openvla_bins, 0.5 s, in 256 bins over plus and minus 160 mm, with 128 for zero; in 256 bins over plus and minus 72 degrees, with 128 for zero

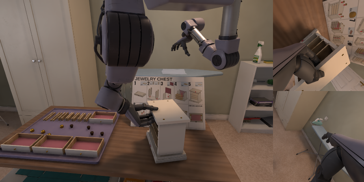R 312 -260 1086, 4 89 45, -39 -40 83, 96, tips 15 -37 107, 29 132 104, 5 133 105, -19 133 102, -45 125 81. L 80 90 668, 98 -12 14, -4 -87 -50, 6, tips 15 -34 124, 21 -56 126, 5 -54 125, -11 -51 122, -29 -50 110. Base. Camera 1329, -2 -94 -35

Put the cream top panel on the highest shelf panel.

128 128 128 128 128 128 255 128 128 128 128 128 128 128 128 128 128 128 128 128 128 128 128 134 131 128 128 128 0 128 128 128 128 128 128 128 128 128 128 128 128 128 128 128 128 128 128
